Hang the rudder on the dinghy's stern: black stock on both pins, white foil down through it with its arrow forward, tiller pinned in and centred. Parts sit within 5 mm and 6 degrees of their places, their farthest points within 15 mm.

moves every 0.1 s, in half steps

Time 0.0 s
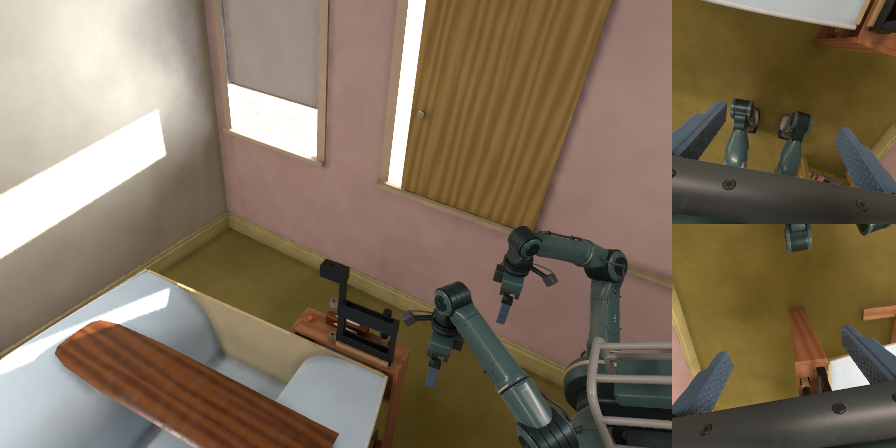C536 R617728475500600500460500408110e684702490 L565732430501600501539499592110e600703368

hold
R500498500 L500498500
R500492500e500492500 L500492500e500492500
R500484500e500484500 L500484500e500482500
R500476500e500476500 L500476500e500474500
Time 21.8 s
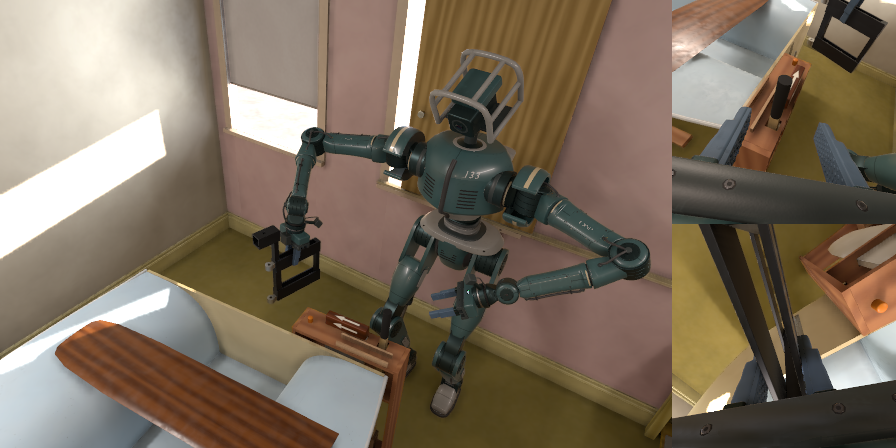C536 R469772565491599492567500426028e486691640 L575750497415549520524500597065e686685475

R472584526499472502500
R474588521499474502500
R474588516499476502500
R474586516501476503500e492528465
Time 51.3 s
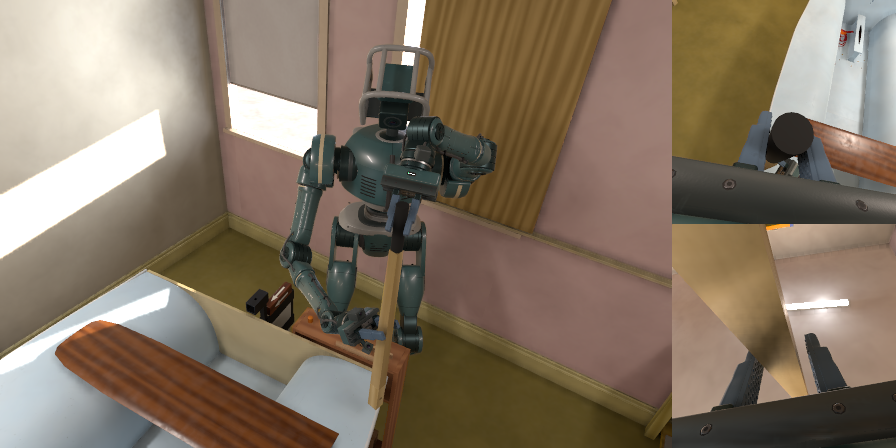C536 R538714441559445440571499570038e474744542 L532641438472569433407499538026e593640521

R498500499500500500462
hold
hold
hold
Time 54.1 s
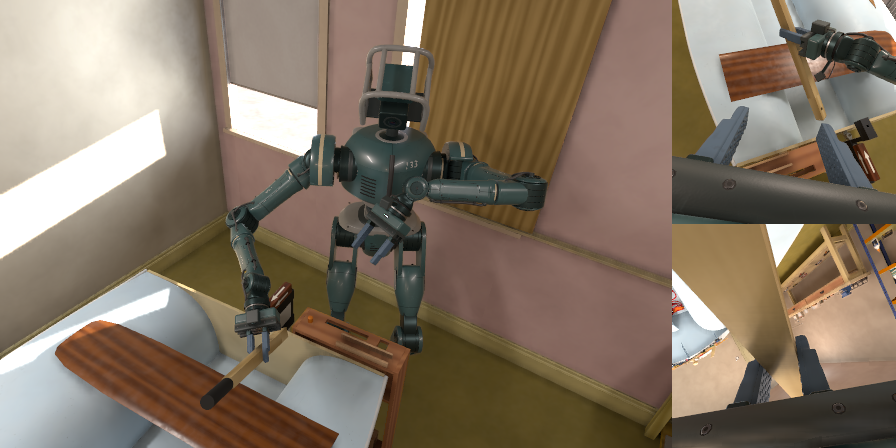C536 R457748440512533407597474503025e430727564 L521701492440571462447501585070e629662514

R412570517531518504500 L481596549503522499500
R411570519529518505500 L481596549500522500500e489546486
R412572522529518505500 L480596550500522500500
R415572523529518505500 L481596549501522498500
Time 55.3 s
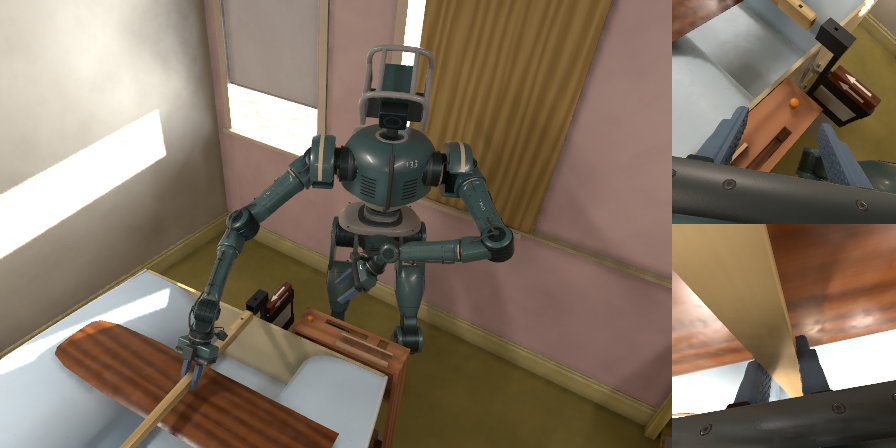C536 R404794455478581446590496457025e433722553 L509762522431572495492499600070e616700508

R467530513512508503500 L466596533500514500500
R487510505 L460594523500510500500
L461580512500506500500
L468562507
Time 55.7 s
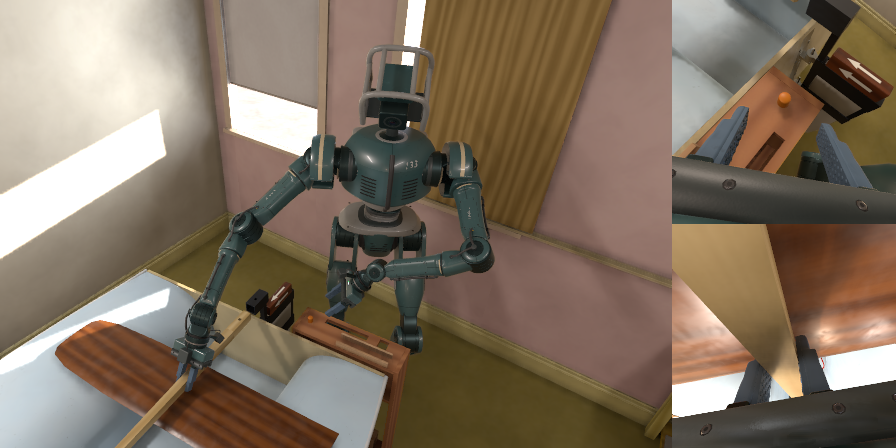C536 R400798457475584451589500454025e435723550 L500782527431572501500499600070e606713511

L479538501
L491514500
hold
hold
hold
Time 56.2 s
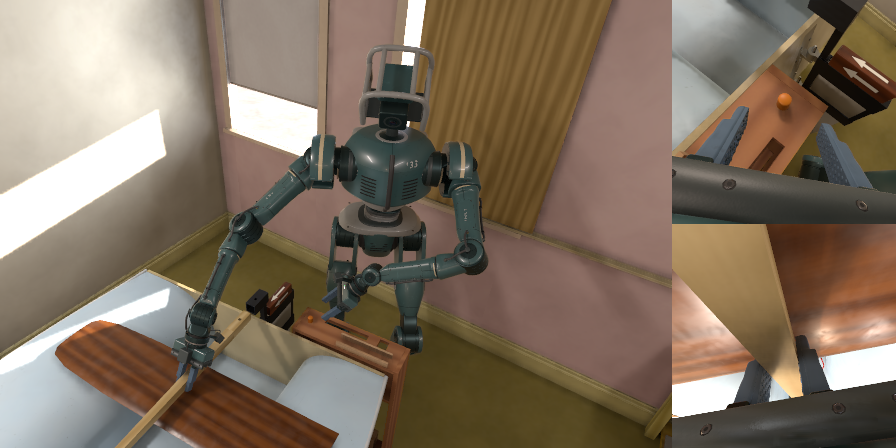C536 R400798457475583451589500454025e435723550 L497787527431572501500499600070e602717513

hold
hold
hold
R502496501
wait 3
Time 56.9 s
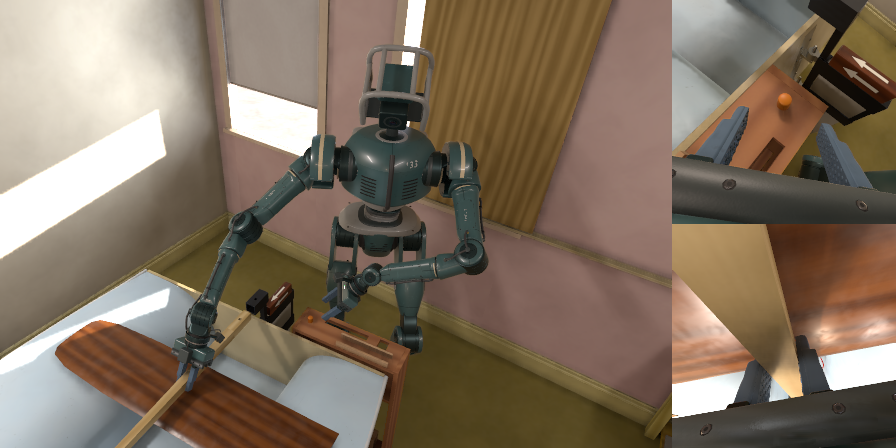C536 R400798457475583451589500454025e435723550 L497787527431572501500499600070e602717513

R497500510
R498500519
R498500523501500498500
R500500522
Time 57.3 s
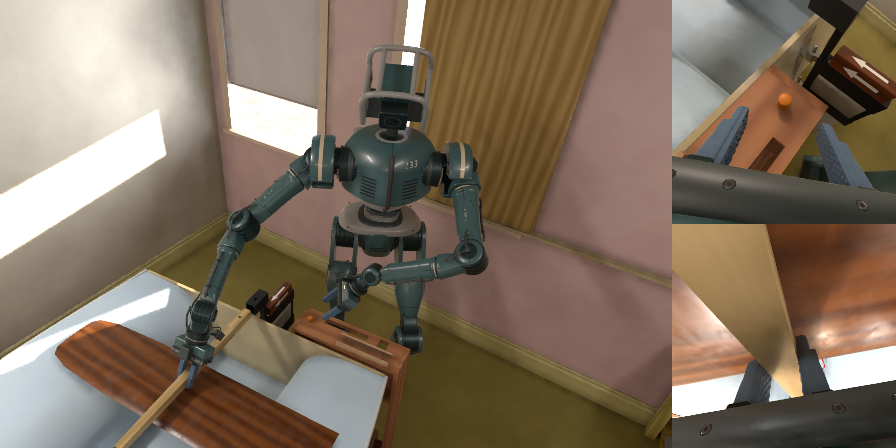C536 R400798460475584451589500454025e433723554 L497787527431572501500499600070e602717513

R505500522
R510498520
R510498520
R509498518500500500500
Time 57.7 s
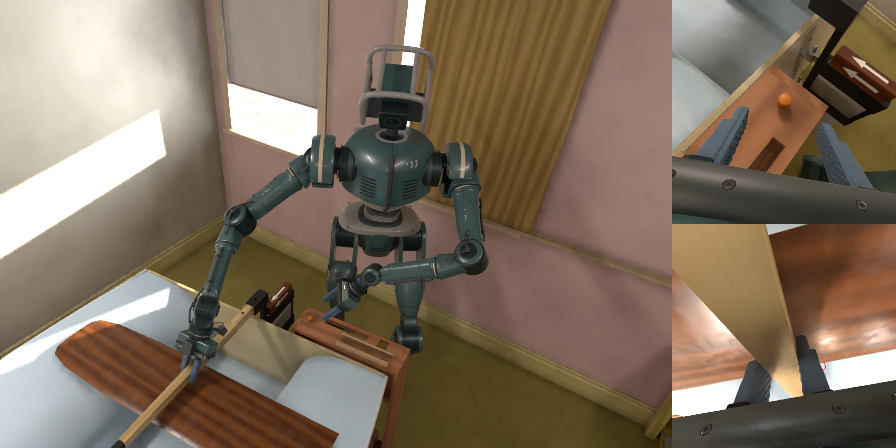C536 R401798464475584451589499454025e429722559 L497787527431572501500499600070e602717513

R507500512
L500500500
hold
hold
R506498514 L482514500500502500466
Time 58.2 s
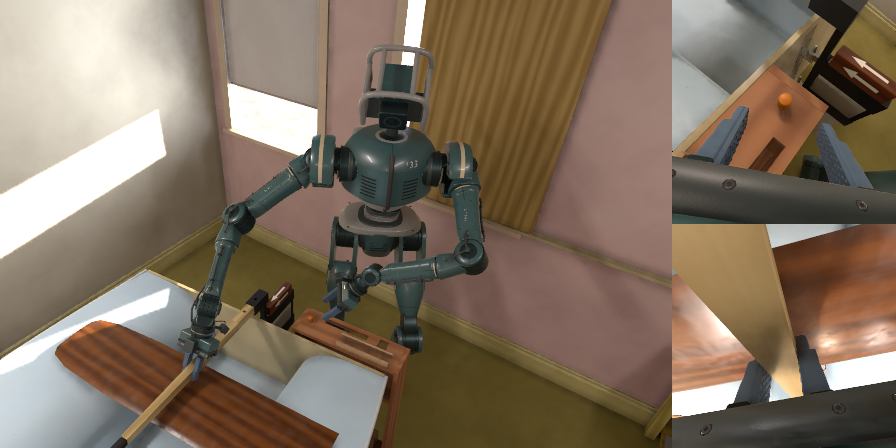C536 R402798466475584451589499454025e428722561 L497787527431572501500499600070e602717513

R516498528 L463530502
R518500536 L456536503
R520500536 L459538502
R522500537 L463538502
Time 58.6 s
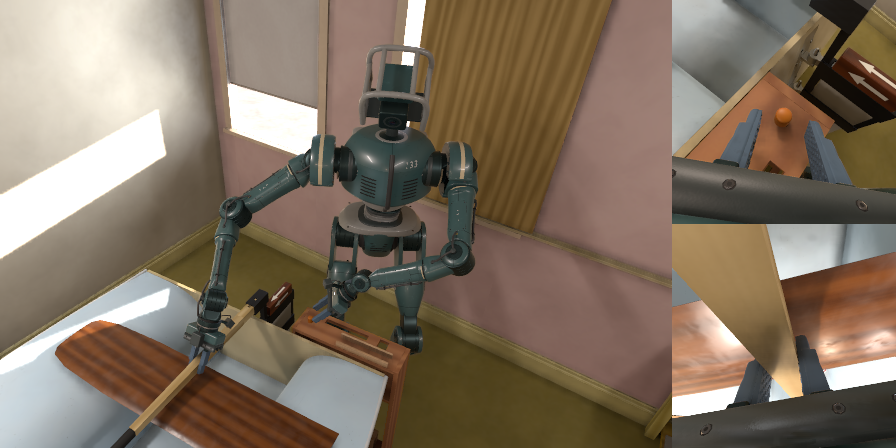C536 R405799472475584451589499454025e424720568 L490793527431572501501499600045e592720515

R522500537e481480531 L468532502498502499460
R518498536 L482518500
R515498529 L496504500500500500500
R510500516
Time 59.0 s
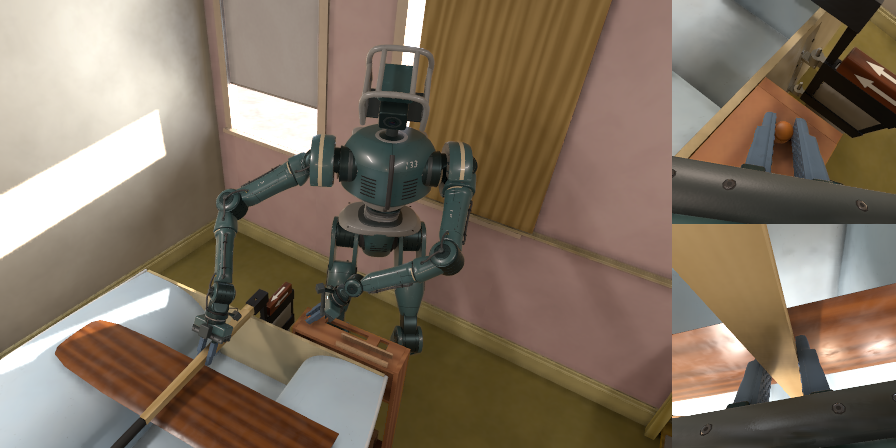C536 R409798480475583451589499454025e421717574 L484799528431572502502499600017e587722518

L500500500
hold
hold
hold
hold
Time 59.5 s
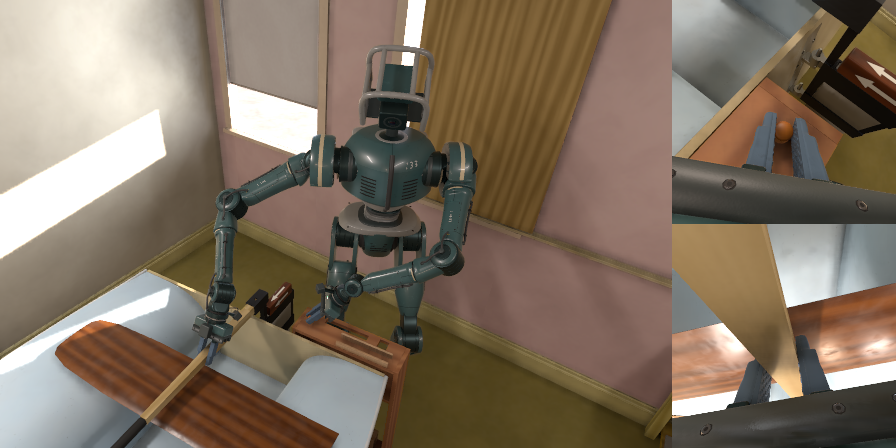C536 R410798480475583451589499454025e421717574 L484799527431572502502499600017e587722518

R505502509502500501514 L502478501
R506500512502500501540 L502452501
R508484515500500500540 L500432500
R509470518500500500540 L499424497500498500500
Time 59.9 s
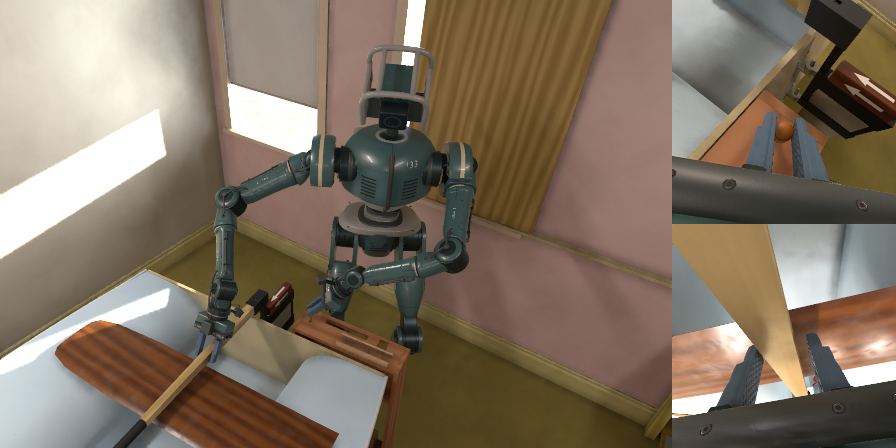C536 R411796483475584451589500454050e420715576 L485788528431573501502500600017e588717515

R516452528500500500535 L495422487500494500500
R517436537 L490430471500488500500
R506434547 L484450446500476500500
R493436552 L479472423499466502500
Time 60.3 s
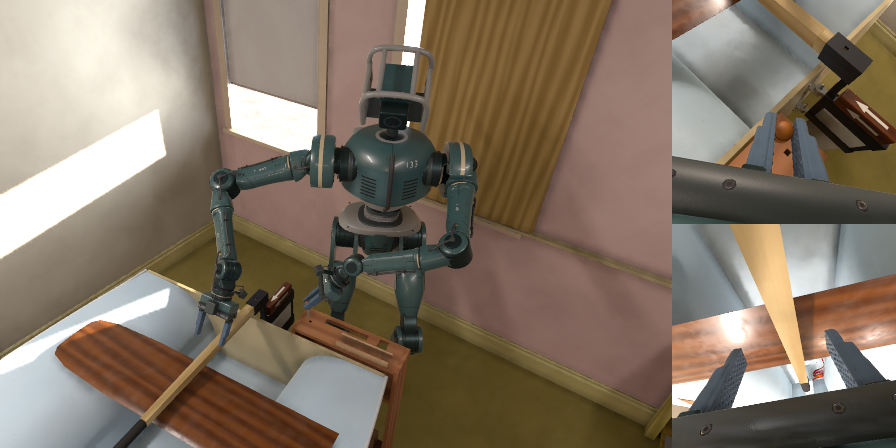C536 R413783492475584451589500454080e415704583 L482775519432573492488500599017e589709511

R480440555 L477482415499464502500
R474448554 L477484418500464500500
R477460542 L482486431498470499500
R484474528 L489492450498478499500
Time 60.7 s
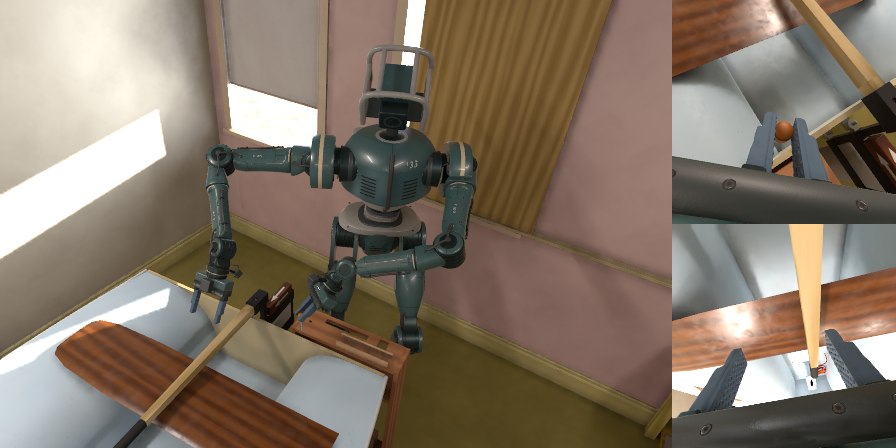C536 R408773501475584451589500454080e412686591 L478772504435573477466500594017e586711513

R491488514 L495496473500488500500
hold
R500500500
L500500500
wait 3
R498502499 L497500501
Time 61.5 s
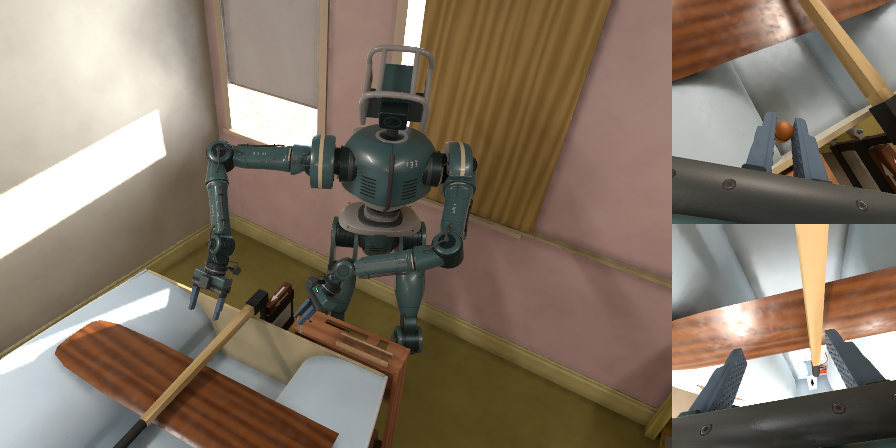C536 R407771503475584451589499454080e412683592 L478771500436573474461500592017e584711513

hold
hold
hold
B500500496
B500499485
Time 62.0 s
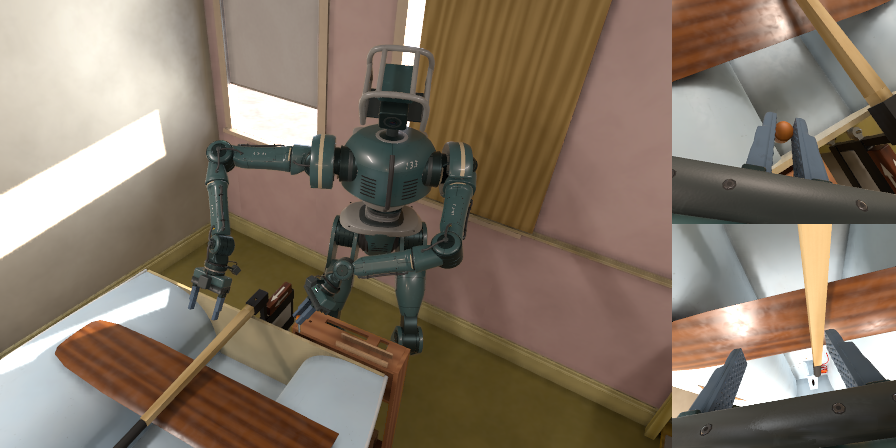C536 R406772504475584452588500453080e412683592 L476771501436573474462500593017e584711513

B499497469
B499495454
B498493442
B498493435
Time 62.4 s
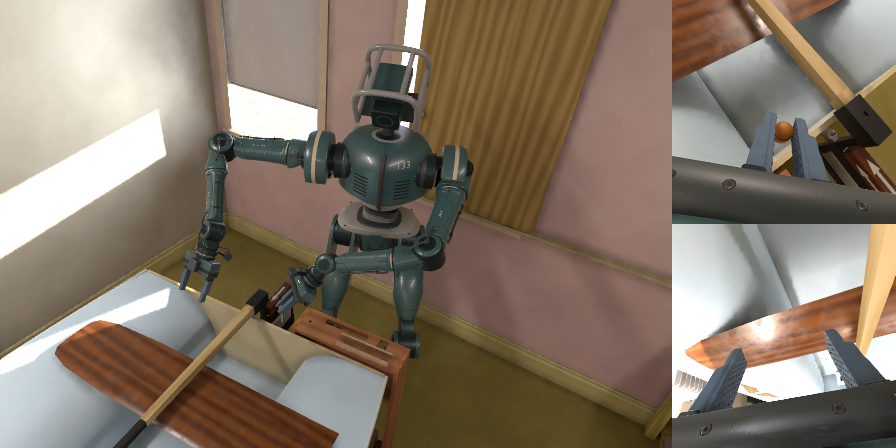C536 R394772523469584455582500442080e411683611 L463771511434573482474500597017e571711510

B498493432
B498493433
B499493438
B499494447
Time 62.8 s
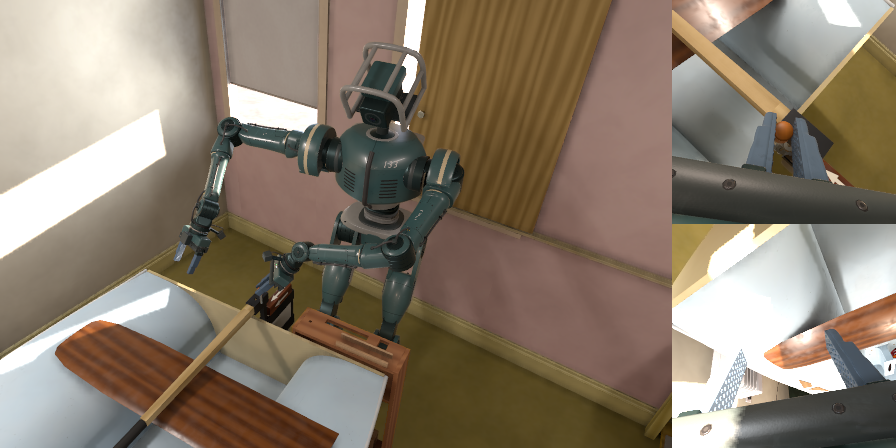C536 R377772561460584463567499426080e413683639 L442771534431573497496500600017e549711508

B499496460
B499497475
hold
hold
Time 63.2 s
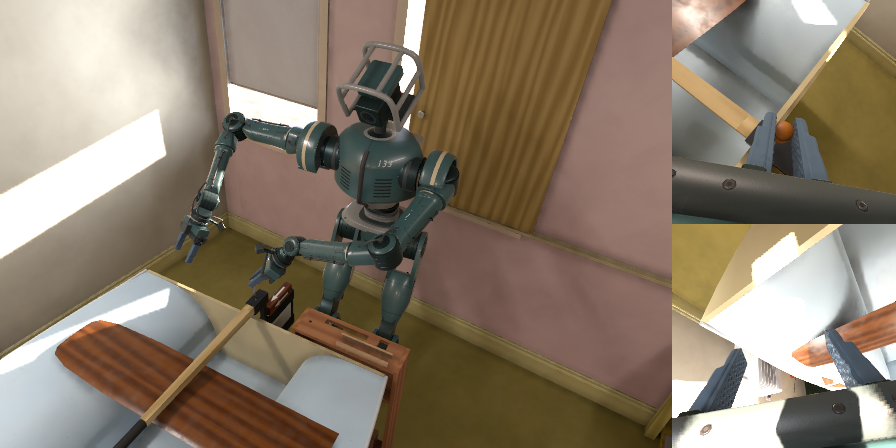C536 R374772572458584466562499422080e415683651 L437771541431573502503500600017e540711509

hold
hold
hold
L501508498
L502514496
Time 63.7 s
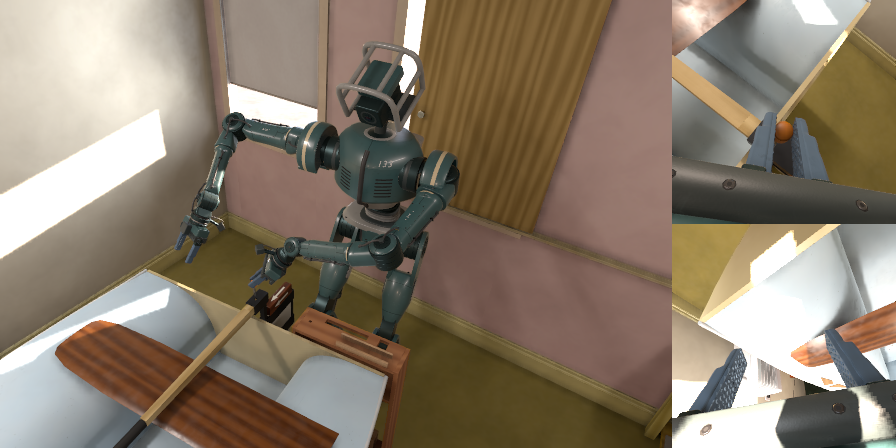C536 R374772572457584466562499422080e415683651 L437772541431573502502500600017e540711509

L502518496
L501518498
L500518500
L500516500
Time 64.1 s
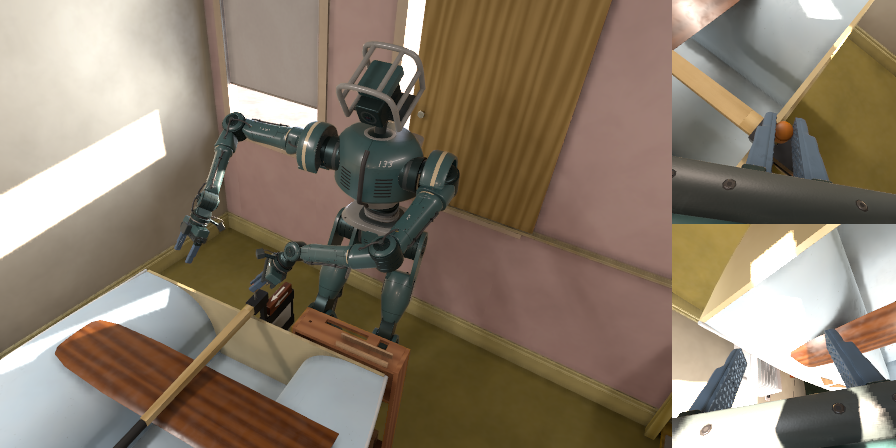C536 R374772572457584466562499422080e415683651 L437775540431573502502500600017e540713510

L499510502
hold
hold
L500498500500500500500
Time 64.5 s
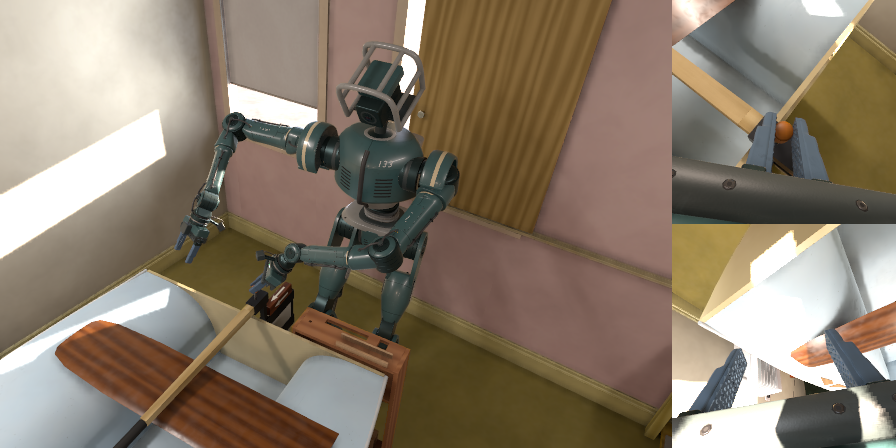C536 R374772572457584466562499422080e415683651 L437777540431573502502500600017e540714510

L500500500
L500508500
L500520500
L500528500
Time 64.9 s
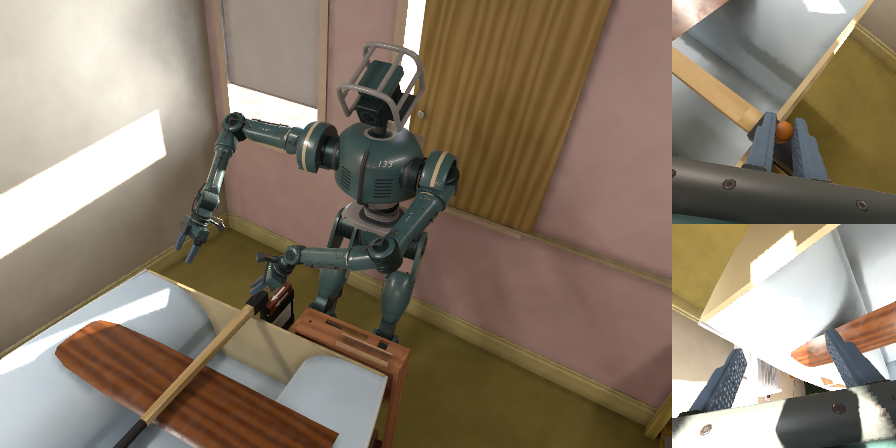C536 R374772572457584466562499422080e415683651 L437780540431573502502500600017e540715511

L498530499
L500530500
L500526500
L500516500
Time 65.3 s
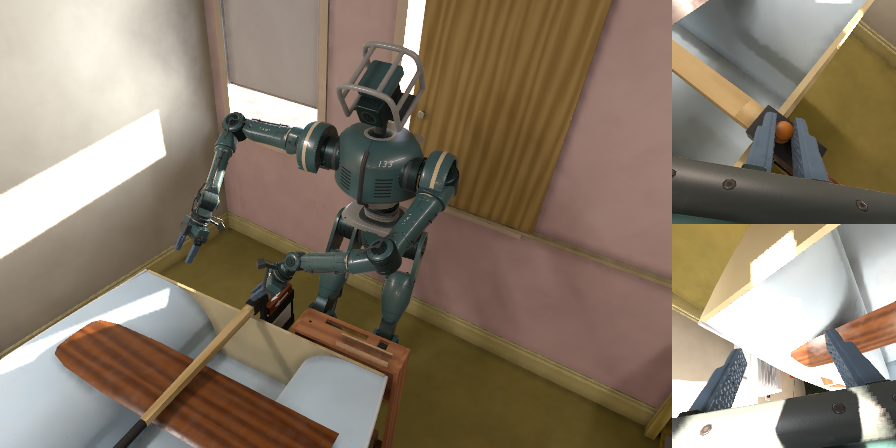C536 R374772572457584466562499422080e415683651 L437786540431573502502500600017e540718513

hold
hold
L500502500500500500512
hold
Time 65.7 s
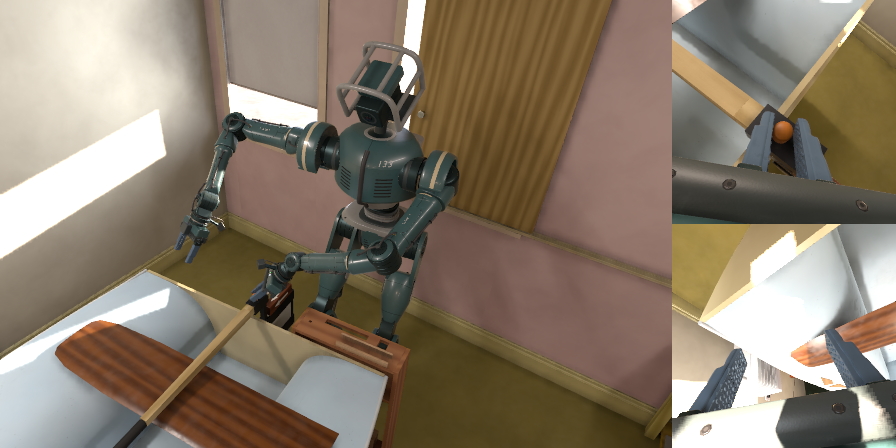C536 R374772572457584466562499422080e415683651 L437786540431573502502500600026e540719513

hold
hold
L507488499500500500540
L522470500500500500540
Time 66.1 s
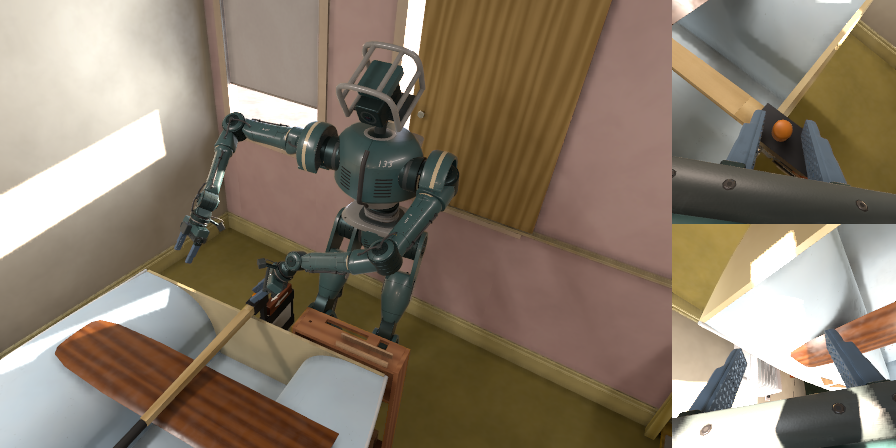C536 R374772572458584466562499422080e415683651 L439785540431573502502500600042e540718513

L539448497500500500540
L555428498500500500533
L563418497
L565414498
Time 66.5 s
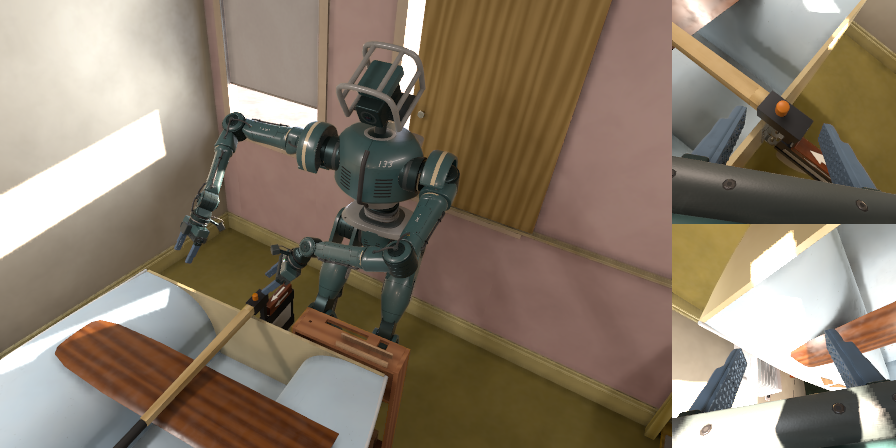C536 R374772572457584466562499422080e415683651 L451769540431573501502500600078e549711502

L559424497
L545442499
L527464500
L511484501
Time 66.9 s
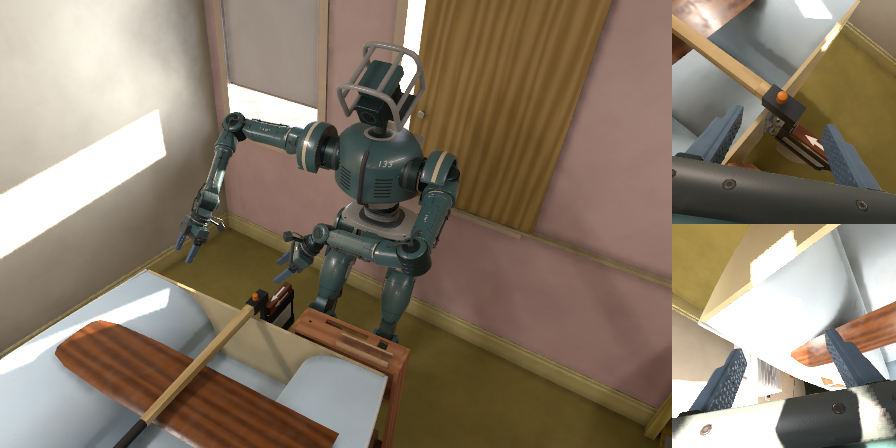C536 R374772572457584466562499422080e415683651 L459758539431573501502500600080e557704496

hold
hold
hold
hold
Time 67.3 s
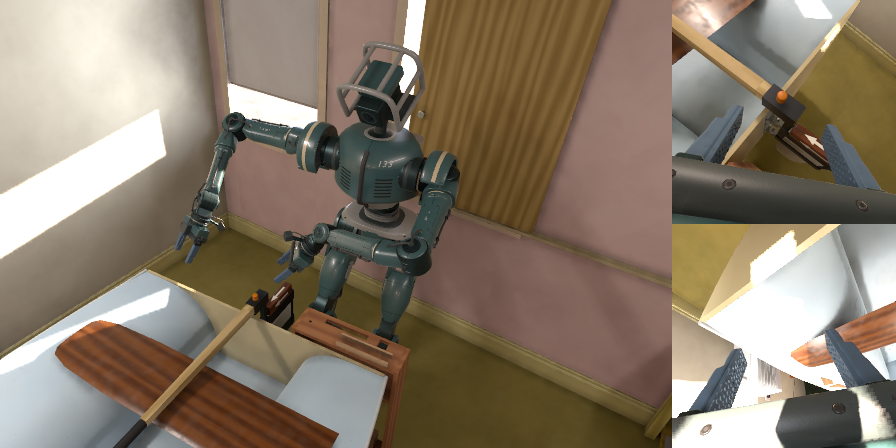C536 R374772572457584466562499422080e415683651 L460757539431573501502500600080e557703496

hold
hold
hold
hold
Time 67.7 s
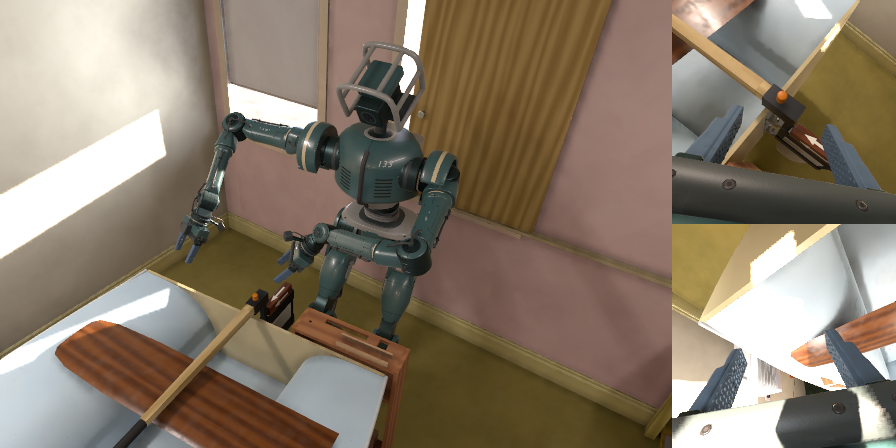C536 R374772572457584466562499422080e415683651 L460757540431573501502500600080e557703496

done
